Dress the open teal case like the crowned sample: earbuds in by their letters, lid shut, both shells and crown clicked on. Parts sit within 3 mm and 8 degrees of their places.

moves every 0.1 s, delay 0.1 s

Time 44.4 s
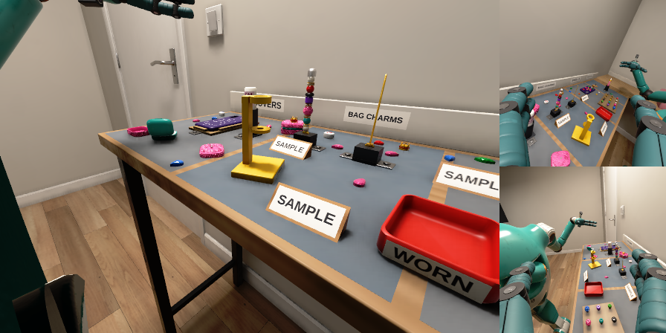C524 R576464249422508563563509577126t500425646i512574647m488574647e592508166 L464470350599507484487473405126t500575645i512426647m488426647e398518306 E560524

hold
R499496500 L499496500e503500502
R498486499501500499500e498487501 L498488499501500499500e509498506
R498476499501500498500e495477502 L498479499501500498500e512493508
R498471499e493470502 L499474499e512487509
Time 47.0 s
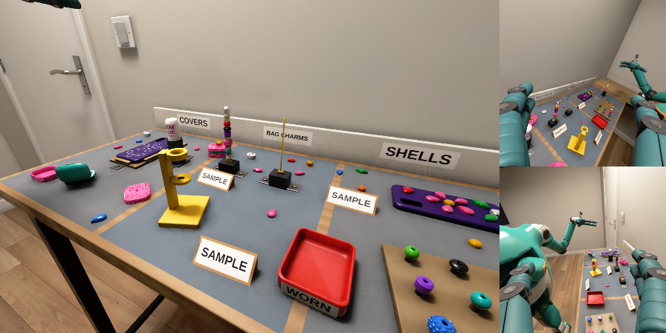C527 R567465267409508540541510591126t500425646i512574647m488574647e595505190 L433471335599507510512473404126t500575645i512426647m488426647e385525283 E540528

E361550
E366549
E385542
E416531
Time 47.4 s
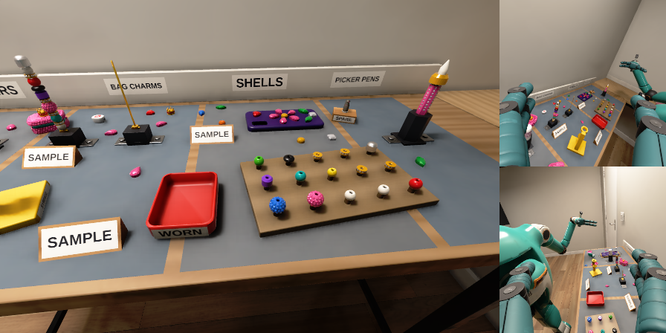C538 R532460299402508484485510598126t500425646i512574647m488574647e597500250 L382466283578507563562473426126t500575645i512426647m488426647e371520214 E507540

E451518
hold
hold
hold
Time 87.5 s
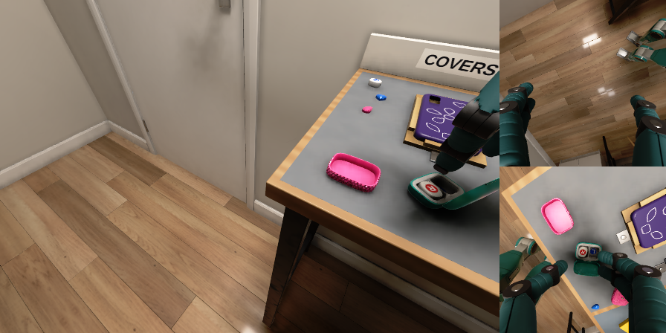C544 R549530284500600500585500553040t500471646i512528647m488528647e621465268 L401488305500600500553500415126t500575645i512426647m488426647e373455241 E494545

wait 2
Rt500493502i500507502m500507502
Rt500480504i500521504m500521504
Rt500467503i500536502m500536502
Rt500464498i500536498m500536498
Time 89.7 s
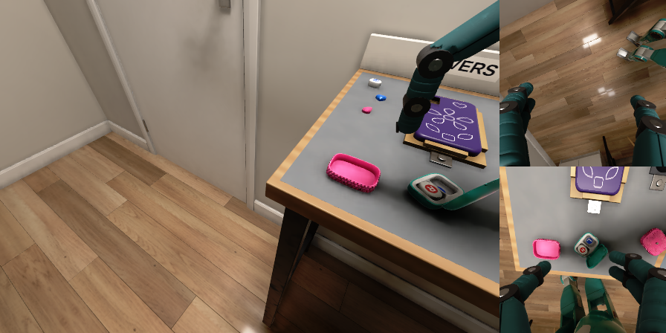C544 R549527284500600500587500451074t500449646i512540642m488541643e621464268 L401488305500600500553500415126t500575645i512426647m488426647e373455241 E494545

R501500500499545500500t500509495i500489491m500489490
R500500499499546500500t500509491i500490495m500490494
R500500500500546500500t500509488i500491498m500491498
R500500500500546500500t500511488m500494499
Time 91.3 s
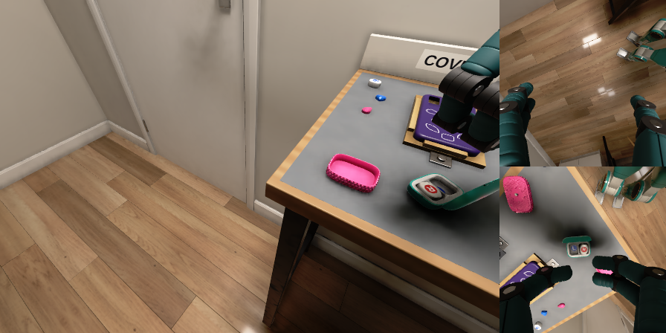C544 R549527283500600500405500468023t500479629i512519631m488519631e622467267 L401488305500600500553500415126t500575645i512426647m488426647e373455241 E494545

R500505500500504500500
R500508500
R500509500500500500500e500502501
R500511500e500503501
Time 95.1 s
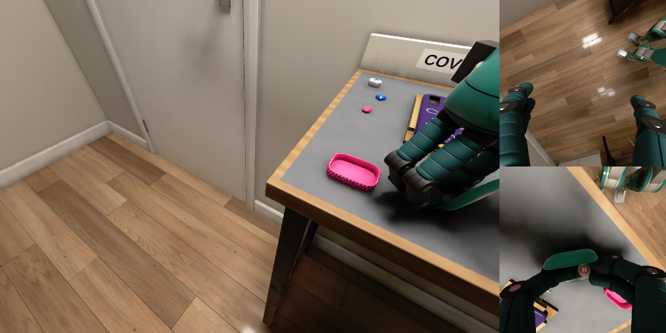C544 R549545283500600500403500475013t500484630i512514631m488514631e620477267 L401488305500600500553500415126t500575645i512426647m488426647e373455241 E494545

Rt500502498i500499499m500499499
Rt500505497i500499499m500499499
hold
Rt500505498i500497499m500497499
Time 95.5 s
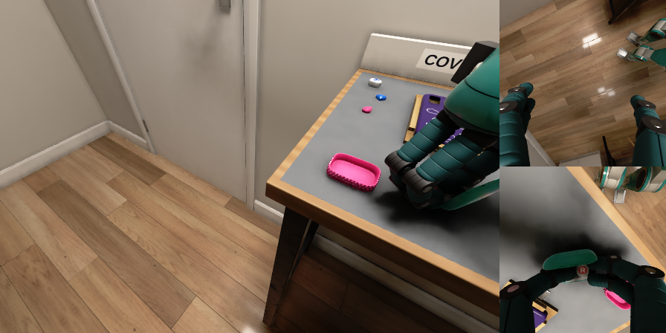C544 R549546283500600500403500475012t500483629i512513630m488513630e620478267 L401488305500600500553500415126t500575645i512426647m488426647e373455241 E494545

hold
R500501500
hold
hold
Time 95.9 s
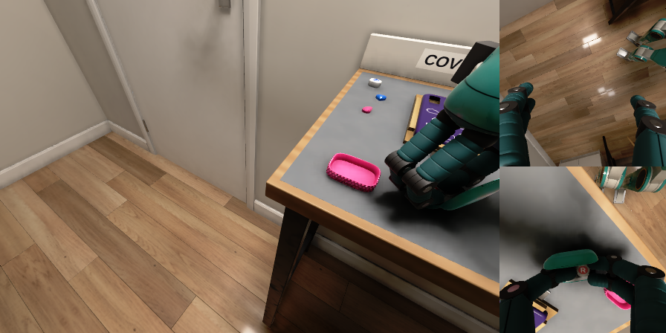C544 R549546283500600500403500475012t500484630i512513630m488513630e620478267 L401488305500600500553500415126t500575645i512426647m488426647e373455241 E494545

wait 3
R500500500
R500499500
R500498501
hold
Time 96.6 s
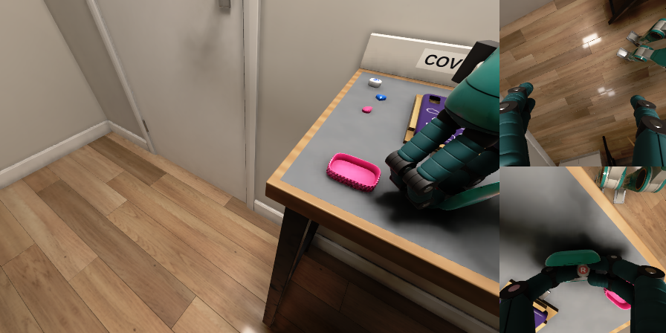C544 R549545283500600500403500475012t500484630i512513631m488513630e620477267 L401488305500600500553500415126t500575645i512426647m488426647e373455241 E494545

R500498500
R500498500
R500498500
hold
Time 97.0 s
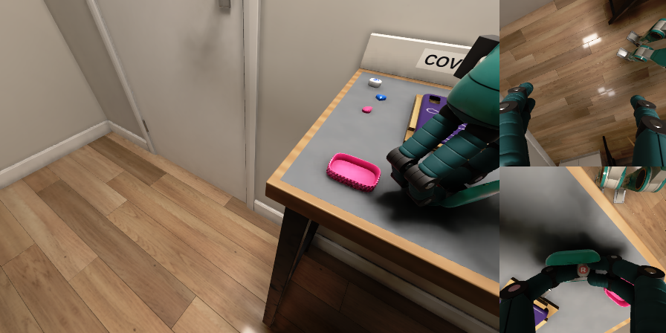C544 R549544283500600500403500475012t500484630i512513631m488513630e620477267 L401488305500600500553500415126t500575645i512426647m488426647e373455241 E494545

hold
Rt500505498i500495498m500496498
L502501500t500496500i500504500m500504500
R500500500500498500500 L513503500501502498500t500488500i500512500m500512500e501495500
R500500500500495500500 L525505499501503497500t500488500i500512500m500512500e501490500
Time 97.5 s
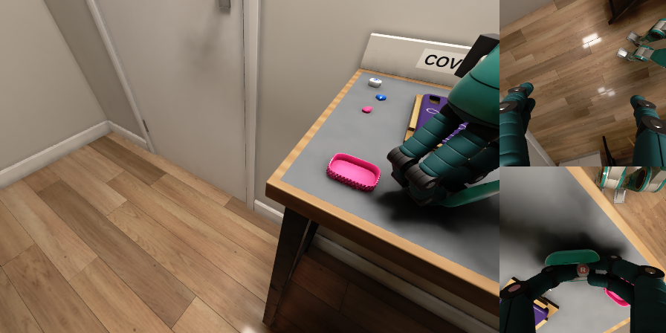C544 R549544283500600500403500475011t500484630i512513631m488513630e620477267 L401488305500600500553500415126t500574646i512427647m488427647e373455241 E494545

R500500500500491500500 L532506498501504496500t500490500i500511500m500511500e502491502
R500501500500489500500 L536509499501505495500t500493500i500511500m500511500e504500507
R500499501501487500500 L542509499502506494500t500495500i500511500m500511500e506505510
R500500500500486500500 L547511499502506494500t500495500i500511500m500511500
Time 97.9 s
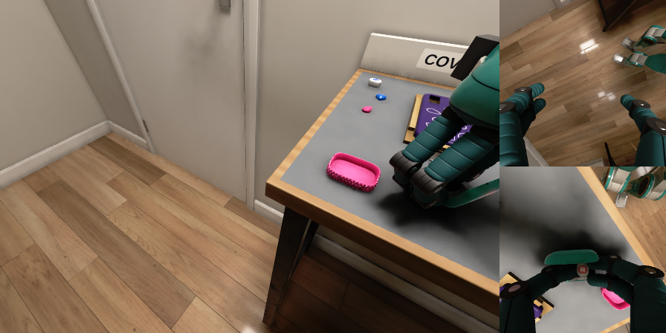C544 R549544283500600500407500464011t500484630i512513631m488512630e620476267 L414491305505600502548499412101t500560646i512442647m488442647e374452243 E494545

R500500500500485500500 L550512498503507493500t500494500i500504500m500504500
R500500500500485500500 L551511498503507493500t500492500i500504500m500504500
R500499500500484500500 L552511498503508492500t500492500i500503500m500503500
R500500500500484500500 L552511499503508492500t500499500i500504500m500504500
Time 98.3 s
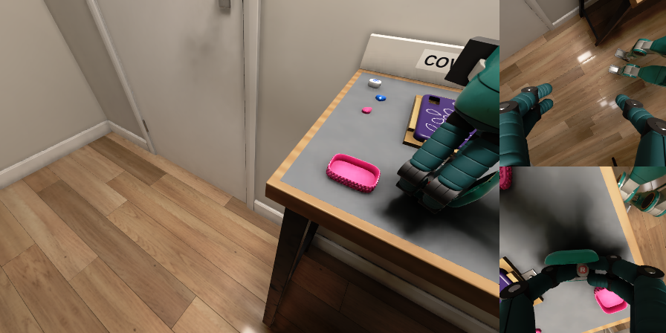C544 R549545283500600500417500445011t500484630i512513631m488512630e620476267 L435496305515599505539499408085t500553646i512451647m488451647e378457249 E494545

R500500501500485500500 L550512499503508492500t500487499i500514499m500514499
R500500501500485500500 L551512498503508492500t500498500i500501500m500501500
R500500500500484500500 L551512498503509491500t500493500i500504500m500504500
R500500500500484500500 L550512499503510491500t500503500i500494500m500494500
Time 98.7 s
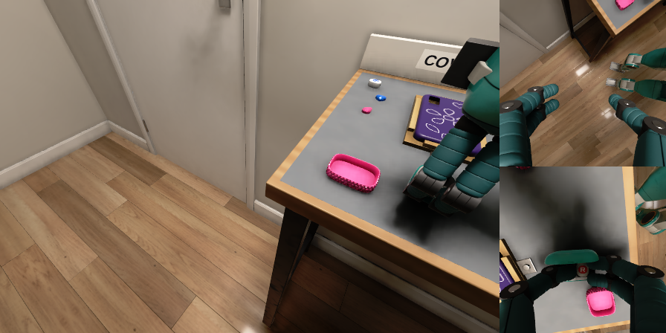C544 R549545284500600500432500427011t500484630i512513631m488512630e620475267 L458501305526596507527499404066t500543646i512460647m488460647e385464258 E494545

R500500500501485500500 L551513499504510490500
R500500500501485500500 L550513499504510490500
R500500500500485500500 L550513498504511489500e520518514
R501500500500486500500 L549513498505512488500
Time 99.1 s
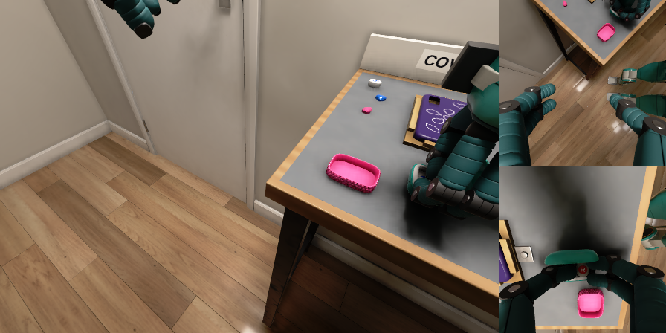C544 R549545284500600501451501413011t500484630i512513631m488512630e621475267 L480506304540591507512502401074t500546646i512455647m488455647e394472265 E494545

R501500500500488500500 L548513498505512488500
R500499501500490500500e499495502 L545513498505512488500
R500500500500493499500 L541513499505513487500
R500500500500495500500 L536513499505513487500
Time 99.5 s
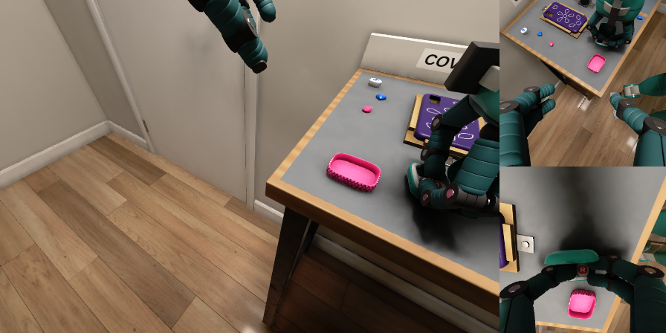C544 R549544284500600500468500405011t500484630i512513631m488512630e621473268 L502512304556583504495508400075t500546646i512455647m488455647e403481270 E494545

R499500500500497500500 L530511499506513487500
R500501500 L526511499506512488500
R500502500 L521510499505512488500
R500502500 L517510499505512488500
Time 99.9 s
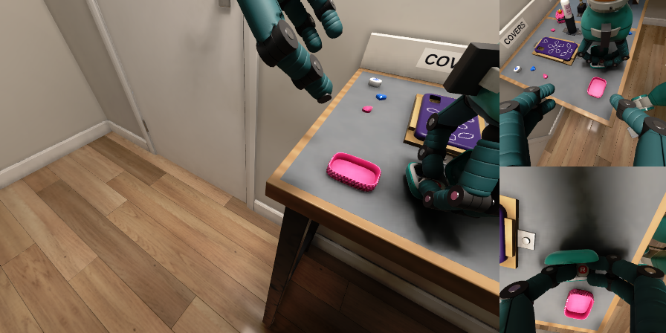C544 R549544284500600500472500404011t500484630i512513631m488512630e620473268 L516517303571571497478518404075t500546646i512455647m488455647e411491270 E494545

L517512498505512488500
R500501500 L520515497504511490500
L527519496502506494500
L532522495501502498500
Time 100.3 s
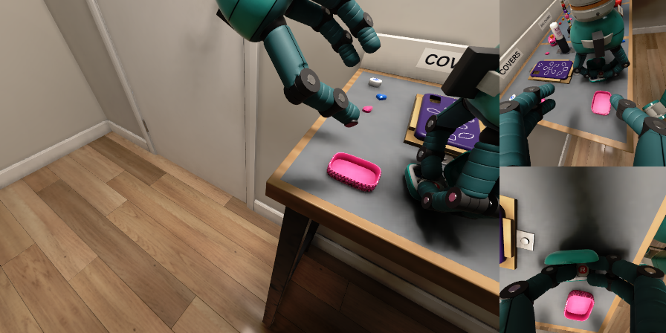C544 R549545284500600500472500404011t500484630i512513631m488512630e620473268 L524522302580559488465529411075t500546646i512455647m488455647e417501268 E494545

L530521495
L524517496
L517513497
L512509498
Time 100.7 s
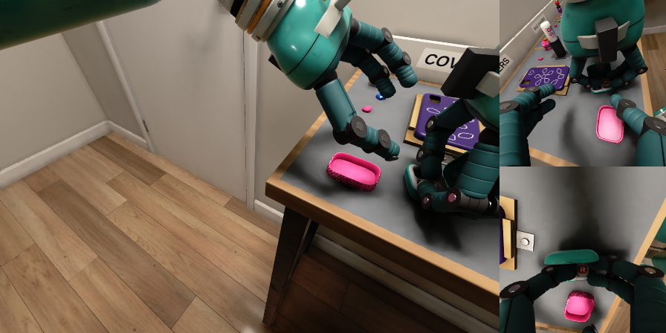C544 R549545284500600500472500404011t500484630i512513631m488512630e620473268 L537531300581557486464530412075t500546646i512455647m488455647e427505268 E494545

hold
hold
L500500500
hold
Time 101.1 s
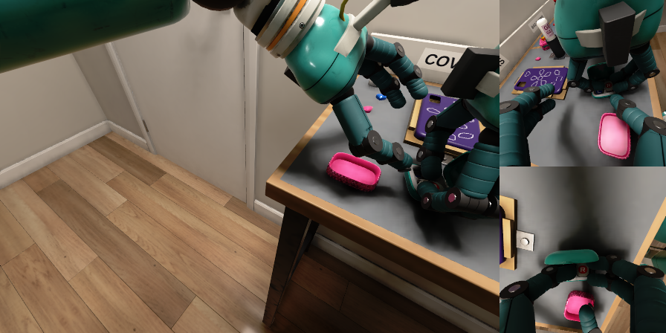C544 R549545284500600500472500404011t500484630i512513631m488512630e620473268 L540533300581557487464530412075t500546646i512455647m488455647e429506268 E494545

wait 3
R500501500
Rt500504497i500497498m500498499
Rt500501499i500499499m500499499
Rt500499500i500501500m500501500
Rt500498500i500502500m500502500
Rt500496500i500504500m500504500
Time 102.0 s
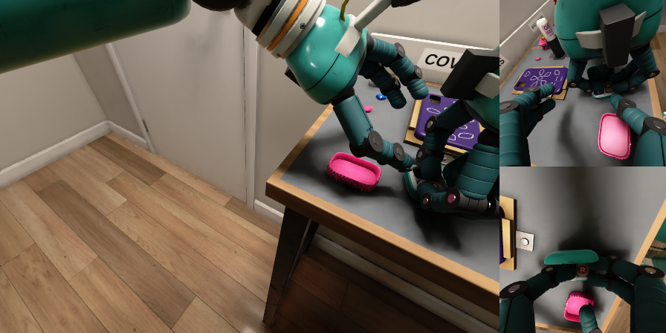C544 R549545284500600500472500404012t500484630i512513630m488512630e620473268 L540533300581557487464530412075t500546646i512455647m488455647e429506268 E494545

Rt500495500i500505500m500505500
Ri500505500m500505500
Rt500499499
Ri500503500
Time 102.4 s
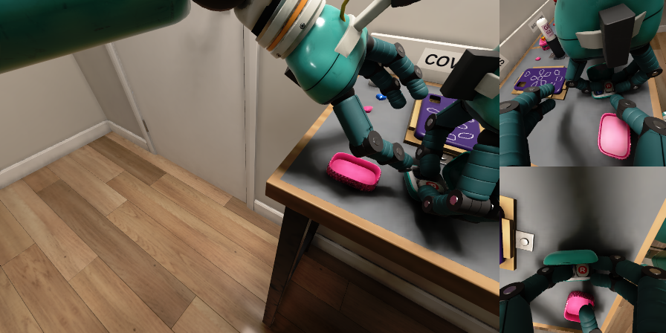C544 R549545284500600500472500404021t500479630i512517630m488517630e620473268 L540533300581557487464530412075t500546646i512455647m488455647e429506268 E494545

hold
hold
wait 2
Ri500500501
hold
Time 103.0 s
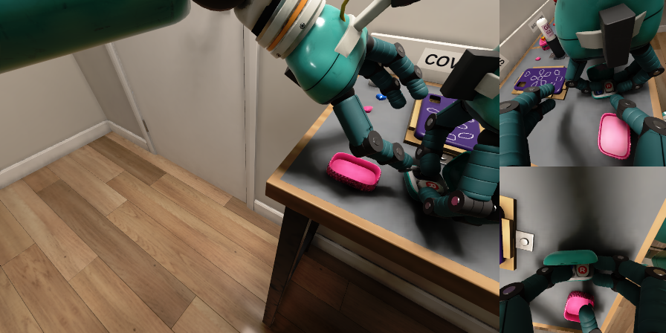C544 R549545284500600500472500404023t500479629i512520630m488519630e620473268 L540533300581557487464530412075t500546646i512455647m488455647e429506268 E494545

hold
Ri500499500
hold
R500498500 L496497501
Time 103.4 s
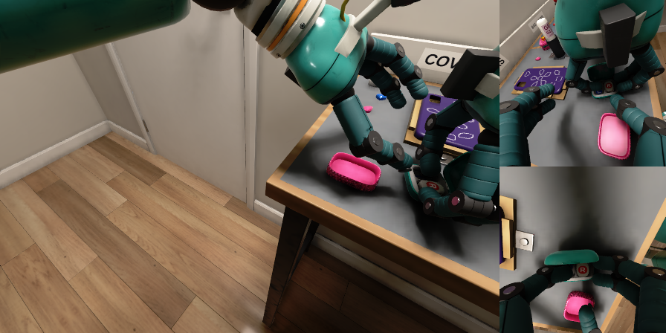C544 R549545284500600500472500404023t500479629i512519631m488519630e620473268 L540533300581557487464530412075t500546646i512455647m488455647e429506268 E494545

R500495500 L488493502
R499491500 L480488504
R499489500 L474484505
R500486500 L470482505499496500500
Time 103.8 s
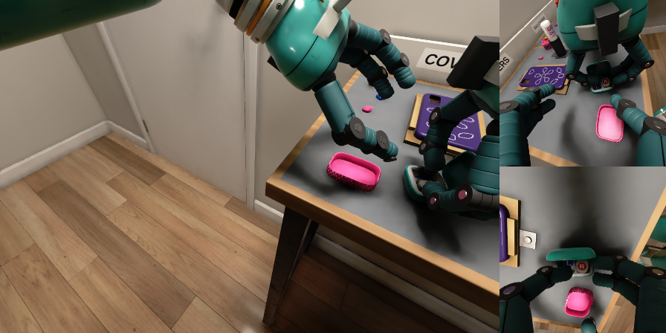C544 R549543284500600500472500404023t500479629i512519630m488519630e620472268 L534529301581557487464530412075t500546646i512455647m488455647e425505268 E494545

R500483500 L469482505497489500500
R500481500 L468482506495485500500
R500481500 L466482506495483499500
R500481500 L464481507495482499500
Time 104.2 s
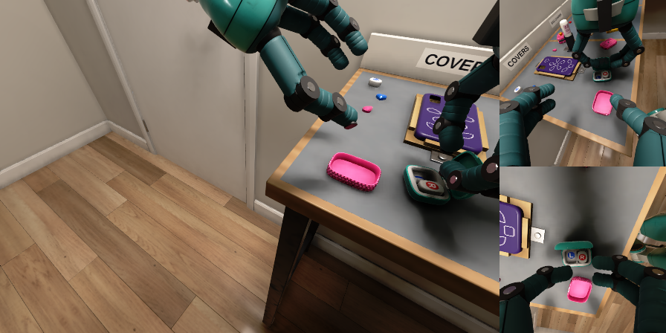C544 R549535284500600501472501404023t500479629i512519630m488519630e621469268 L520521304582557498480526406075t500546646i512455647m488455647e412502266 E494545

R500483499 L463481507495483499500
R500485500 L462481508495483500500
R500488500 L461481509494483500500
R500490500 L460480510495482499500
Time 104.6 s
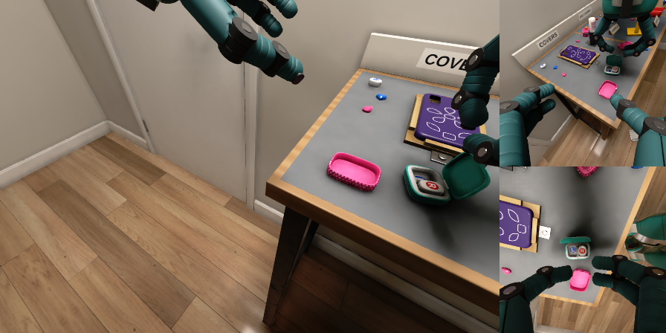C544 R549528284500600501472501404023t500479629i512519630m488519630e621465268 L504513307580557516506520402075t500546646i512455647m488455647e397498259 E494545

R500493500 L458480511495482499500
R499496500 L456480511495483500500
L456481512495483500500
R500500500 L455481513495483500500
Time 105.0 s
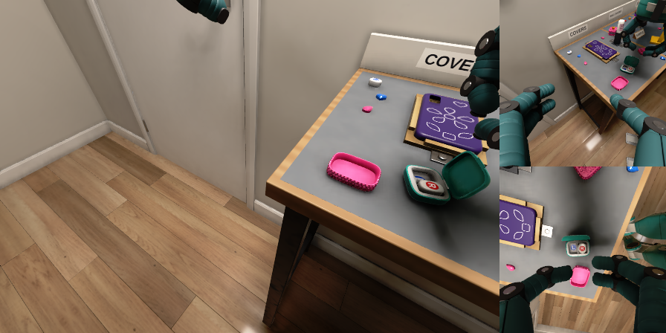C544 R549526284500600501472501404023t500479629i512519630m488519630e621463268 L485504312574558533532513406075t500546646i512455647m488455647e385491251 E494545

L455480513495483500500
L454480513495483500500
L454481514495484500500
L455482514496484500500
